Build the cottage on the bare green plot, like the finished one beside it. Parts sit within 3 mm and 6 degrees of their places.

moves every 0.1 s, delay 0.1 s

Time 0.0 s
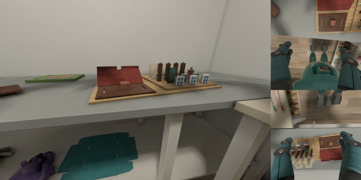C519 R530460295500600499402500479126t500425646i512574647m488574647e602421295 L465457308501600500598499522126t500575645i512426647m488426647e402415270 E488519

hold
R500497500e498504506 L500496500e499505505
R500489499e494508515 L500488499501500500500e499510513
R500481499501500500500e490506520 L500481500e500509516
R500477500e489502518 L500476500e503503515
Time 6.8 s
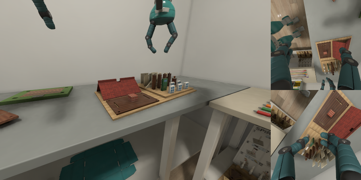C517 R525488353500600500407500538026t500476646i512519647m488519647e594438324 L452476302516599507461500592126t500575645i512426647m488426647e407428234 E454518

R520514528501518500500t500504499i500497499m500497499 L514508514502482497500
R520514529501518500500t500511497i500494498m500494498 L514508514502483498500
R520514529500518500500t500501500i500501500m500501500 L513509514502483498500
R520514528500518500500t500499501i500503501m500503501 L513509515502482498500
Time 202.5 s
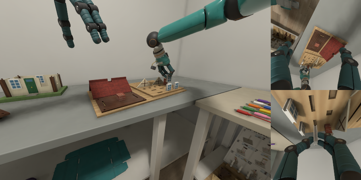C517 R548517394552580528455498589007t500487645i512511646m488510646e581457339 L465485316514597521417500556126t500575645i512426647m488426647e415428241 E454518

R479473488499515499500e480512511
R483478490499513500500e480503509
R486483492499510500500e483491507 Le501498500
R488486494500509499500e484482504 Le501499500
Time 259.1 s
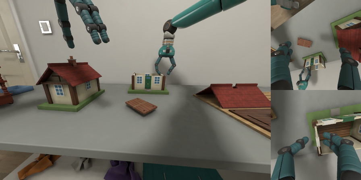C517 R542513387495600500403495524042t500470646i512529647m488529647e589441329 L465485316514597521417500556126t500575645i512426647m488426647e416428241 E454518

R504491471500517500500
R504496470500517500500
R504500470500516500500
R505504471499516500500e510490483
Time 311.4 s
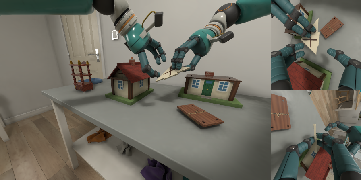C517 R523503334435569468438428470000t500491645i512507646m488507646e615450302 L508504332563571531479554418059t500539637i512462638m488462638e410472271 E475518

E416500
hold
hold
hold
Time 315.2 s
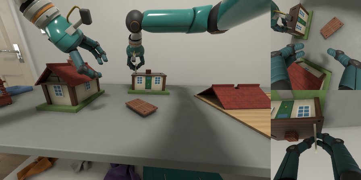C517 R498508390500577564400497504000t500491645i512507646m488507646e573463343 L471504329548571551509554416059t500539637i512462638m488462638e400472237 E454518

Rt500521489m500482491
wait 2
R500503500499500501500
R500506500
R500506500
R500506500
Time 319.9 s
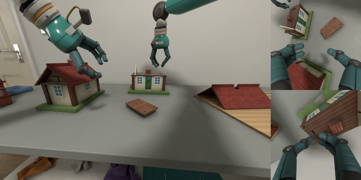C517 R536504387511597523421495561015t500483645i512516647m488516647e588437328 L471504329548571551509554416059t500539637i512462638m488462638e400472237 E454518

R508502500498503502500
R503501500
hold
hold
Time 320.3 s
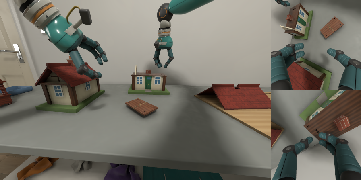C517 R538505387510597521423495563015t500483645i512516647m488516647e588435327 L471504329548571551509554416059t500539637i512462638m488462638e400472237 E454518

B499499499
B495497492
B487492479
B478486465
B470480452
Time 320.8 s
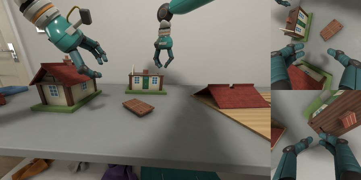C518 R538505387511597520423495563015t500483645i512516647m488516647e593435325 L471504329549571551509554416059t500539637i512462638m488462638e404472239 E454518

B463476441
B458474434
B455473430
B454473428
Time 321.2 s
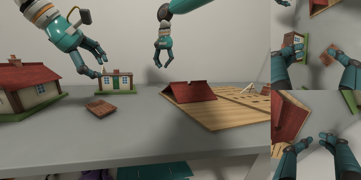C518 R538505387510597520423495563015t500483645i512516647m488516647e595435324 L471504329549571550509553416059t500539637i512462638m488462638e404472240 E454518

B455474430
B459476436
B465479444
B472483455
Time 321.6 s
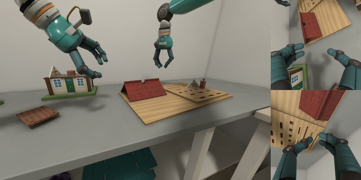C517 R538505387510597521423494563015t500483645i512516647m488516647e592435325 L471504329548572551509554416059t500539637i512462638m488462638e403472239 E454518

B480487468
B489493482
hold
hold
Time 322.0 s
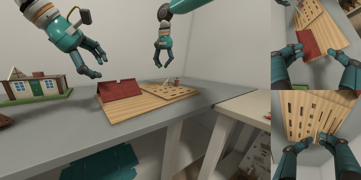C517 R538505387510597521423494563015t500483645i512516647m488516647e587435327 L471504329548572551509554416059t500539637i512462638m488462638e400472237 E454518

hold
hold
hold
hold
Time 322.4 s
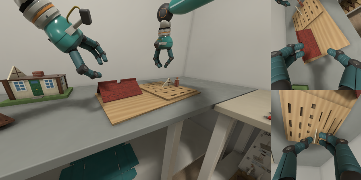C517 R538505387510597521423495563015t500483645i512516647m488516647e588435327 L471504329548571551509554416059t500539637i512462638m488462638e400472237 E454518

hold
R504503505499502501500
R510507511497505502500
R517511518496508504500
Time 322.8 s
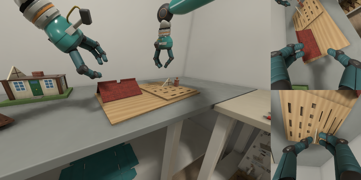C517 R539505388510598519424495565015t500483645i512516647m488516647e588436328 L471504329548571551509554416059t500539637i512462638m488462638e401472237 E454518

R522515523495510506500
R525517527494512507500
R526518528494512507500
R525521526495511506500
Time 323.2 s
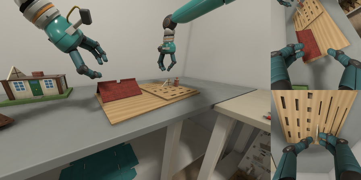C517 R549512399503600509436495577015t500483645i512516647m488516647e586443332 L471504329548571551509554416059t500539637i512462638m488462638e400472237 E454518

R522523522496510505500
R514521515498507504500
R506516507499503502500
R501508502500501500500
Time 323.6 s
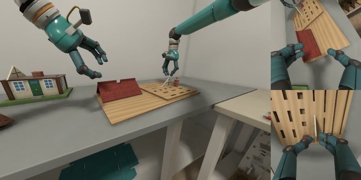C518 R556521407496600504447495584015t500483645i512516647m488516647e584451336 L471504329548571551509554416059t500539637i512462638m488462638e400472237 E454518

R500502500
R500500500
hold
hold
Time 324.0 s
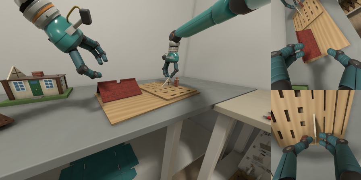C517 R556523407497600504447495585015t500483645i512516647m488516647e584451336 L471504329548571551509554416059t500539637i512462638m488462638e400472237 E454518

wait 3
R499507499499500500500
R498514498
R499517499499500499500
R500515500
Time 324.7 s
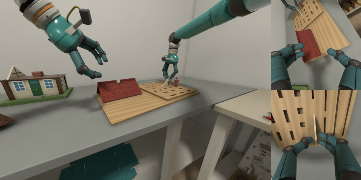C517 R556526407497600503447496585015t500483645i512516647m488516647e584454337 L471504329548571551509554416059t500539637i512462638m488462638e400472237 E454518

R500510500500500500500
hold
hold
Rt500503500i500496500m500496500
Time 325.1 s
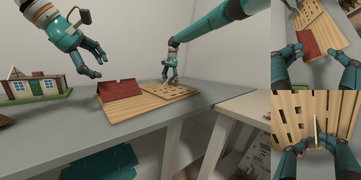C517 R556530407497600503447496585015t500483645i512516647m488516647e584455337 L471504329548571551509554416059t500539637i512462638m488462638e400472237 E454518

Rt500504500i500495500m500495500
Ri500495500m500495500
Rt500504500i500495500m500495500
Rt500504500i500495500m500495500
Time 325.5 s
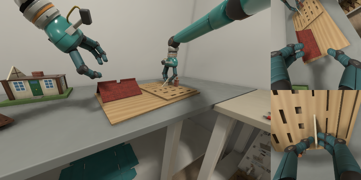C517 R556530407497600503447496585006t500487645i512511647m488511647e584455337 L471504329548571551509554416059t500539637i512462638m488462638e400472237 E454518

Rt500504500i500495500m500495500
Rt500499500i500497500m500497500
Rt500508496i500493497m500494497
Rt500517491i500487493m500488493
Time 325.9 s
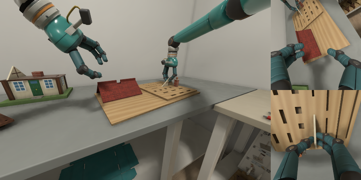C517 R556530407497600503447496585002t500488645i512507647m488507647e584455337 L471504329548571551509554416059t500539637i512462638m488462638e400472237 E454518

Rt500524487i500483491m500483491
Rt500522488
hold
Ri500483491
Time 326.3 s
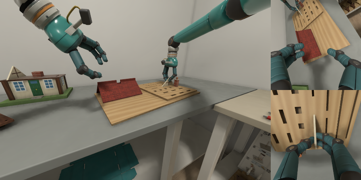C517 R556530407497600503447496585000t500490644i512507646m488507646e584455337 L471504329548571551509554416059t500539637i512462638m488462638e400472237 E454518

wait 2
R500494500
R500488499
R498482496500497500500
R495479492500493500500
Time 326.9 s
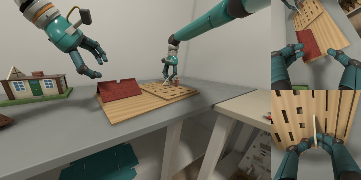C517 R555525406497600503445496584000t500491644i512507646m488507646e584452336 L471504329548571551509554416059t500539637i512462638m488462638e400472237 E454518

R491477486500488500500
R489478480499485500500
R488479478499483499500
R487479478499483499500
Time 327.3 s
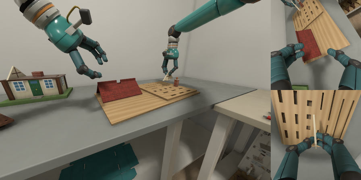C517 R551516398497600502429497570000t500491644i512507646m488507646e587443332 L471504329548571551509554416059t500539637i512462638m488462638e400472237 E454518

R487479478499483500500
R487480478500483500500
R488480479500483500500
R489481480499485500500
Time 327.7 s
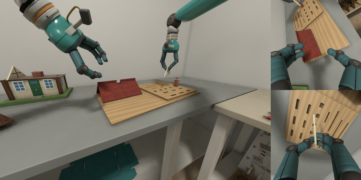C517 R546506388498600501413497549000t500491644i512507646m488507646e588435327 L471504329548571551509554416059t500539637i512462638m488462638e400472237 E454518

R491486485499488500500
R494491490500492500500
R497495495500496500500
hold
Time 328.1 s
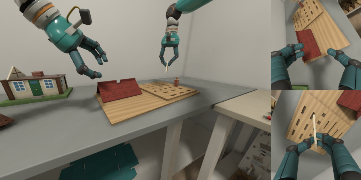C517 R543502383498600501407497538000t500491644i512507646m488507646e589431324 L471504329548571551509554416059t500539637i512462638m488462638e400472237 E454518

hold
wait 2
B501501501
B505503508
B512508520
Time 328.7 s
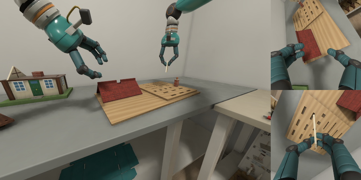C517 R543502383497600501407497538000t500491644i512507646m488507646e588431325 L471504329548571551509554416059t500539637i512462638m488462638e400472237 E454518

B521515535
B529521548
B535526558
B539530566
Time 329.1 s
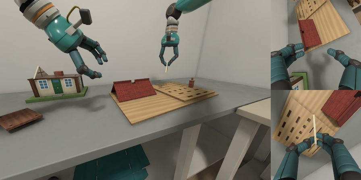C517 R543502383497600501407497538000t500491644i512507646m488507646e583431326 L470504329548571551509554416059t500539637i512462638m488462638e397472235 E454518

B541532570
B542532571
B540531569
B537528564
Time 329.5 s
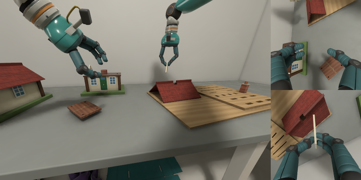C518 R543502383498600501407498538000t500491644i512507646m488507646e583431326 L470504329548571551509554416059t500539637i512462638m488462638e397472234 E454518

B533525556
B526520545
B518514532
B510507517
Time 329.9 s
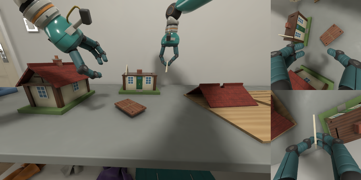C518 R543502383498600501407498538000t500491644i512507646m488507646e588431325 L471504329549571551509554416059t500539637i512462638m488462638e400472236 E454518

hold
hold
hold
hold
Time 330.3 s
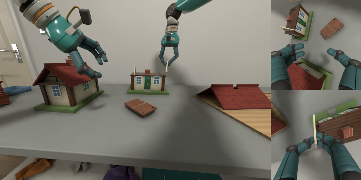C517 R543502383498600501407497538000t500491644i512507646m488507646e589431324 L471504329548571551509554416059t500539637i512462638m488462638e400473237 E454518

R499500500
hold
hold
R498500503500497500500
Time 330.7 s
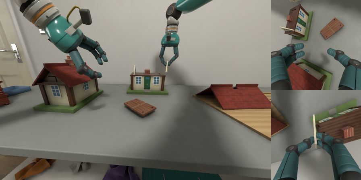C517 R543502383497600501407497538000t500491644i512507646m488507646e589431324 L471504329548571551509554416059t500539637i512462638m488462638e400472237 E454518

R495499507500494500500
R491499511500491501500
R489499515500487501500
R488501517500485501500
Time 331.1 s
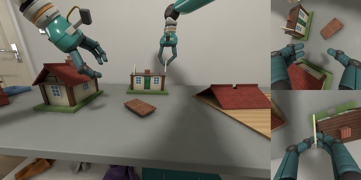C517 R540502387497600500404497527000t500491644i512507646m488507646e587438329 L471504329548571551509554416059t500539637i512462638m488462638e400472237 E454518

R488503516500486501500
R491507511500490501500
R495509507500494500500
R498506503501497500500
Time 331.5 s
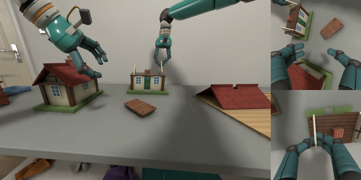C517 R536504393495600499401495509000t500491644i512507646m488507646e584446334 L471504329548571551509554416059t500539637i512462638m488462638e400472237 E454518

hold
R500500500
hold
hold
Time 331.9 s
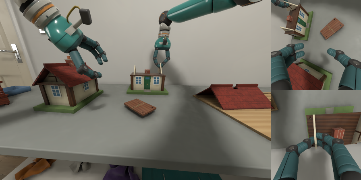C517 R535505393495600500400495507000t500491644i512507646m488507646e584446334 L471504329548571551509554416059t500539637i512462638m488462638e400472237 E454518

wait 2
R500501499
R501502499500501501500
R501503500
R501505500
R500506500
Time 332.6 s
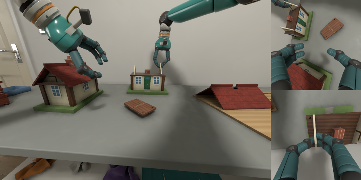C517 R536506393494600500401494508000t500491644i512507646m488507646e585446334 L471504329548571551509554416059t500539637i512462638m488462638e400472237 E454518

R500505500
R500503500
hold
hold
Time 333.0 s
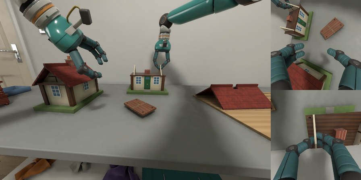C517 R536507393494600500401494508000t500491644i512507646m488507646e585446334 L471504329548571551509554416059t500539637i512462638m488462638e400472237 E454518

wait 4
Rt500511495i500491496m500492497
Rt500501500i500499500m500499500
Rt500498500i500501500m500501500
Rt500497500i500503500m500502500
R500501500t500497499i500504499m500503499
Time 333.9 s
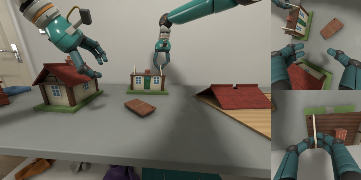C517 R536507393494600500401494508003t500488645i512508647m488508647e585446334 L471504329548571551509554416059t500539637i512462638m488462638e400472237 E454518

Rt500495500i500507500m500507500
hold
Rt500498501
Rt500499501i500502500
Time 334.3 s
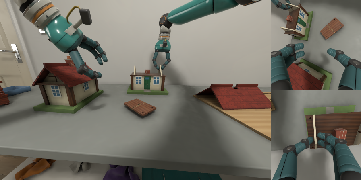C517 R536508393494600500401494508014t500484645i512514647m488514646e585446334 L471504329548571551509554416059t500539637i512462638m488462638e400472237 E454518

hold
hold
R500491500
R500480499500501500500
R502471498500504500500
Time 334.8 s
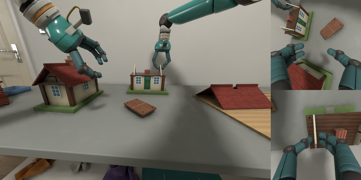C517 R536505393494600500401494508016t500483646i512516646m488516647e585445334 L471504329548571551509554416059t500539637i512462638m488462638e400472237 E454518

R504468496500508500500
R506477493500513500500
R507490491500516499500
R508498491500517499500
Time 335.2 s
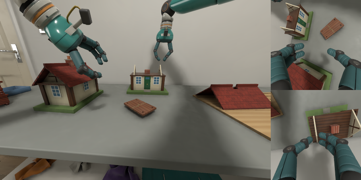C517 R538494391495600501403494523016t500483646i512516646m488516647e586440331 L471504329548571551509554416059t500539637i512462638m488462638e400472237 E454518

R508500491500518500500t500499500i500501500m500501500
R508501491500518500500
R508502491499517500500
R508503491499517500500i500501500m500501500
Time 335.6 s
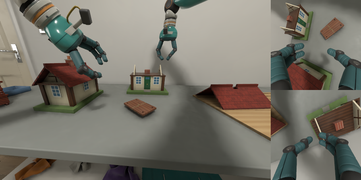C517 R541494387496600502413495549017t500482646i512516647m488516647e588433325 L471504329548571551509554416059t500539637i512462638m488462638e400472237 E454518

R508503491500517500500
R508502491500517499500
R507502492500516499500
R506502494500513500500
